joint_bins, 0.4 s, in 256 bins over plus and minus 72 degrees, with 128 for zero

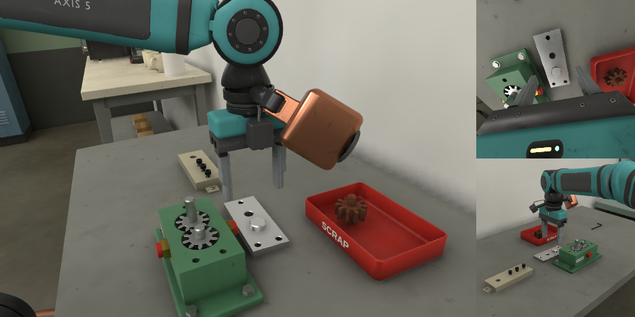R joints 31 -6 108 0 78 73, 519 -274 78, 0 0 -100, 97 -23 0, 72. Camera 279 -635 323, 47 78 -42, 84 -54 -7

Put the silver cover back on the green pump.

128 128 128 128 128 128 168
